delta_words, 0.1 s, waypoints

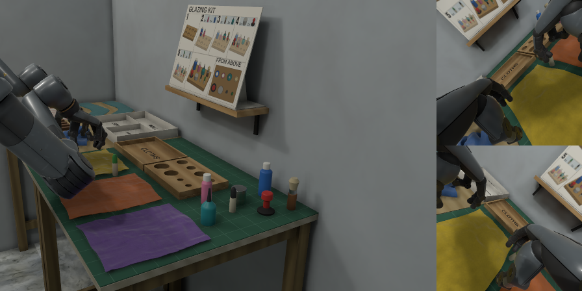R -399 429 1222, 0 100 0, 69 0 72, 55, tips 17 11 124, 27 82 125, 6 82 125, -13 40 67. L -497 430 1369, -1 100 1, -92 0 -38, 55, tips 17 -11 124, 27 -82 125, 6 -82 125, -13 -40 67. Base. Camera 531, 1 32 95, 100 -5 0

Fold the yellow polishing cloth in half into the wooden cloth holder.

R down 2 close 1t500501500i500500500m500500500r500499500 L down 4 close 1t500499500i500500500m500500500r500501500
